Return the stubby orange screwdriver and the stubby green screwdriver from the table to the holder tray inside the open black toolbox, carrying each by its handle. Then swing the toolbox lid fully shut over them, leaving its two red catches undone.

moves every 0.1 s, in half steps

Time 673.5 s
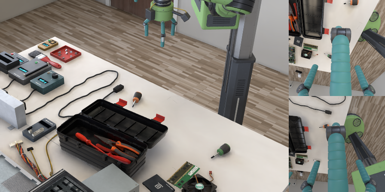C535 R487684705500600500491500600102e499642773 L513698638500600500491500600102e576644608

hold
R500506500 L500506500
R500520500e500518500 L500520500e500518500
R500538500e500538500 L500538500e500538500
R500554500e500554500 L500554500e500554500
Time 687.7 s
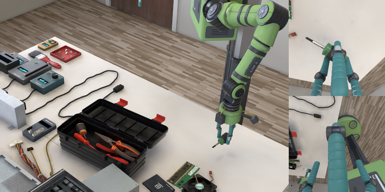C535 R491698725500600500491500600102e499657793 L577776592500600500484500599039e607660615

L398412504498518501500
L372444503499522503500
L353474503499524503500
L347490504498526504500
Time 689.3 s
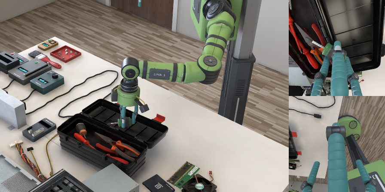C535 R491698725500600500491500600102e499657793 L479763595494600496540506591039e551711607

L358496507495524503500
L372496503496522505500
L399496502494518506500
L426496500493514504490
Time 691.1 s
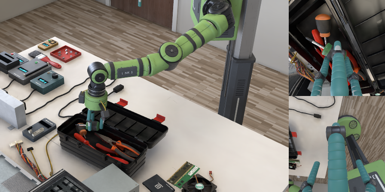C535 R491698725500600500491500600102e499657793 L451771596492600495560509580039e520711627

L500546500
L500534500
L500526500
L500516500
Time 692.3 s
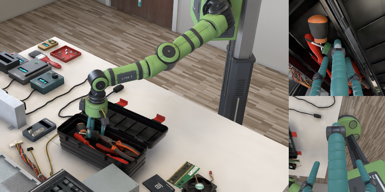C535 R491698725500600500491500600102e499657793 L451777596492600494561509579046e519712629

L500448500
L506432506498502501500
L513420511496508500500
L529430525488518500500e558502445
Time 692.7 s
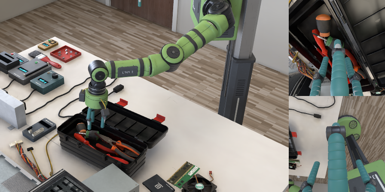C535 R491698725500600500491500600102e499657793 L452766597492599493561511578046e523711624

L542452536483526498500e569506443
L552470546477532497500
L561480552473536497489
L572488562468544498500
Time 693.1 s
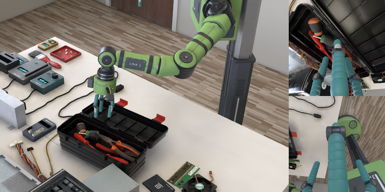C535 R491698725500600500491500600102e499657793 L460759603490598482574520565044e535712614

L583496574463550496481
L594500584459558497500
L601504593454562497489
L604516594450566497500
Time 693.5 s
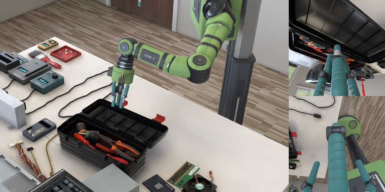C535 R491698725500600500491500600102e499657793 L475758617482591463590531531015e548712608

L601532593443564498485
L582566577440552505500
L563596560442540511500
L536614537449524516500
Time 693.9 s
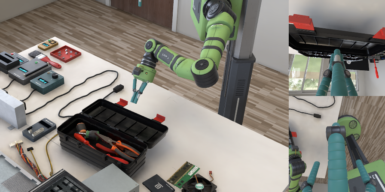C535 R491698725500600500491500600102e499657793 L490767630464573442593536489002e553718608

L518612519457514518500
L506592506469506518500
L502570503479502515500
L500542500
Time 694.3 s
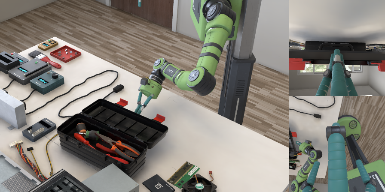C535 R491698725500600500491500600102e499657793 L493784633454555430588541475002e552731615

L500520500495500503500
hold
hold
hold
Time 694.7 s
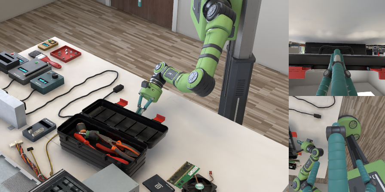C535 R491698725500600500491500600102e499657793 L493786633453553429587542474002e552732616

L493512492
L489522486
L482530473
L479528468
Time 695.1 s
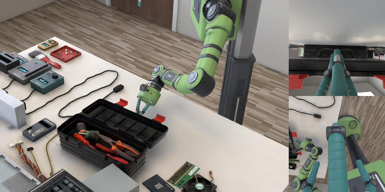C535 R491698725500600500491500600102e499657793 L491790630454553429587542474002e552733616

L479520468
L482510473
L490504483
L495498491
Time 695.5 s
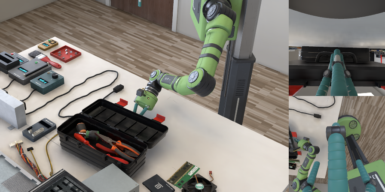C535 R491698725500600500491500600102e499657793 L488792626453553429587542474002e552732615

L499488498
L501474502
L503456505
L505440509e498474485
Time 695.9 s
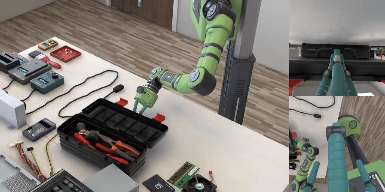C535 R491698725500600500491500600102e499657793 L488787626453554430587542474002e552730614

L505420509e496466481
L503404505
L498392497502500499500
L493386488503500498500
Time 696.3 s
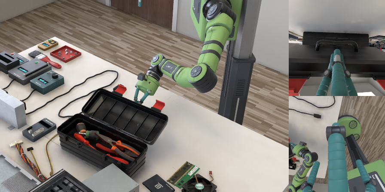C535 R491698725500600500491500600102e499657793 L489771627454554430587542474002e552724611

L483382475505500497500
L475386461507500496526
L464400447509500495500
L457422435509500495540
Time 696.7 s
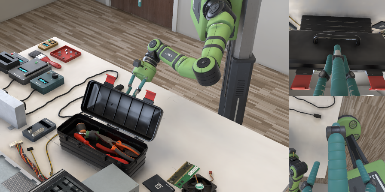C535 R491698725500600500491500600102e499657793 L484753621455559433588540476034e554713606

L454460434507500496530
L458496441505500497510
L471524459
L484534472
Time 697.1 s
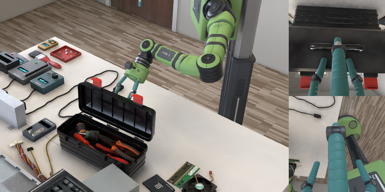C535 R491698725500600500491500600102e499657793 L478751611457562434589539478056e556708604

L493530488
L497516495
hold
L500502500500500500497
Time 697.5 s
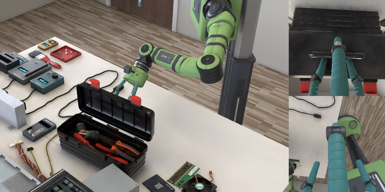C535 R491698725500600500491500600102e499657793 L477754610456562434589539478056e556709604

hold
L500500500500500500460
L500502500500500500461
hold
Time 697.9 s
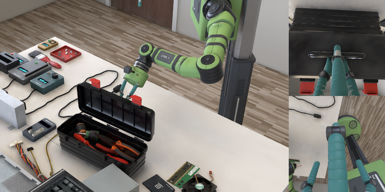C535 R491698725500600500491500600102e499657793 L477754610456561434589540478020e556709604

hold
L496496493505500497500
L492492486509500495492
L485484474514500489500
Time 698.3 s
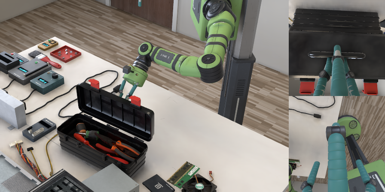C535 R491698725500600500491500600102e499657793 L477753610457565437590538479020e557709604

L477480465518498487500
L472478456523498484500
L469480451525498483500
L467486448527500482500
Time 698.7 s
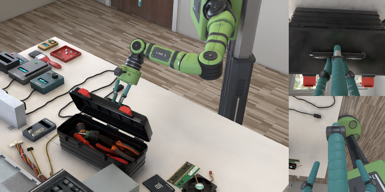C535 R491698725500600500491500600102e499657793 L472750603465577447594532484019e556705604

L466492446527500482500
L465498444528500481500
L465504444528500481500
L466510446527498482504
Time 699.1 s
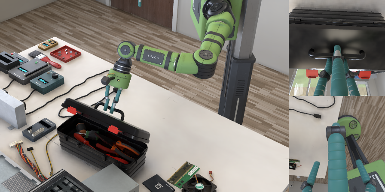C535 R491698725500600500491500600102e499657793 L466749593475589462597523489019e551705605

L468516449525498483500
L474520455523498484500
L478520462521500485500
L482518469516500488500
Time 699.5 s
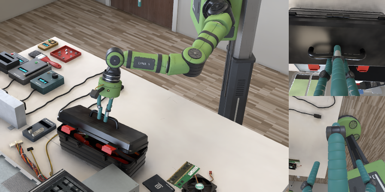C535 R491698725500600500491500600102e499657793 L461753586484596476599515492019e541706610

L486516476513500490500
L492512482509498495500
L495510487507498496500
L497506490
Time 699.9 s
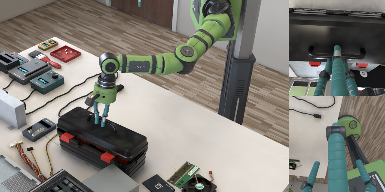C535 R491698725500600500491500600102e499657793 L459755583487598482599511493019e534705614

L499504494502500496500
L500502496
L500502496501500497500
L500502496
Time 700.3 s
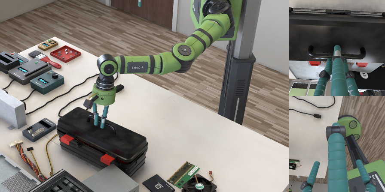C535 R491698725500600500491500600102e499657793 L459756583489598483599510493019e531705615

L500502496502500499500
L500502496
L500502496502498499500
L500502496502498499500
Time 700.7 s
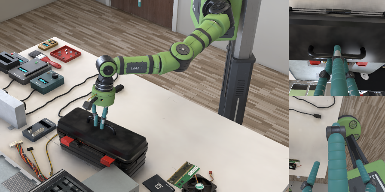C535 R491698725500600500491500600102e499657793 L458757582489598485599510493019e530705616

L500502496
L500502496502500499500
L500502496
L500502496
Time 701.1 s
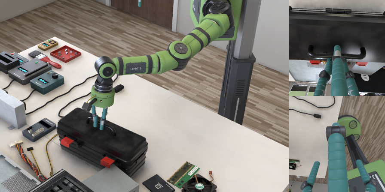C535 R491698725500600500491500600102e499657793 L458757582490599486599509493019e528704617

L500502496
hold
L500504496499500498524
hold
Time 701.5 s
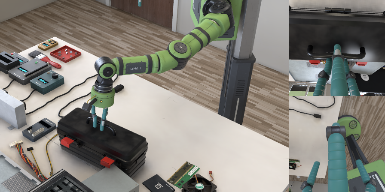C535 R491698725500600500491500600102e499657793 L458758581491599486599509493032e527704618

L499502498500500500500
hold
L501496502
L502482503
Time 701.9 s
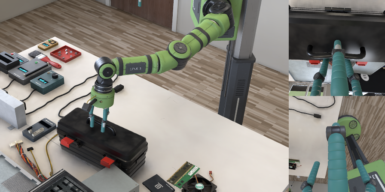C535 R491698725500600500491500600102e499657793 L458757581490599486599509493043e527704618

L503464505500500500508
L505440509
L507422512500500500523
L509408516
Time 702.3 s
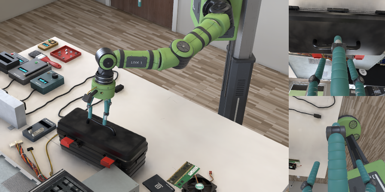C535 R491698725500600500491500600102e499657793 L459747583490598486599509493066e529701616

L511406514500500500529
L510416513e505464492
L508434509e500468496
L503460505e500478500
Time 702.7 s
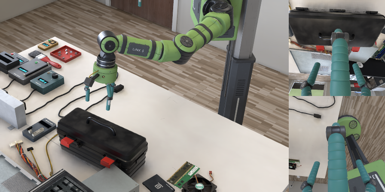C535 R491698725500600500491500600102e499657793 L461733585490598485599509493091e530696615

L501482502
hold
hold
hold
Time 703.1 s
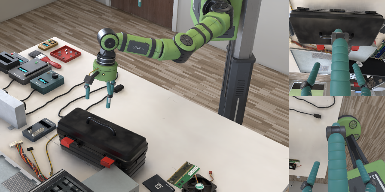C535 R491698725500600500491500600102e499657793 L461732585490598486599509493091e530694615

hold
hold
hold
hold
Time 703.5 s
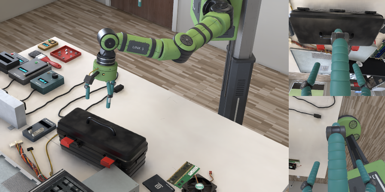C535 R491698725500600500491500600102e499657793 L461732585490598486599509493091e530694615

hold
hold
hold
hold
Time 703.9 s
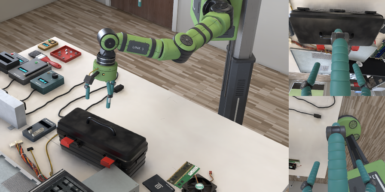C535 R491698725500600500491500600102e499657793 L461732585490598486599509493091e530694615

done
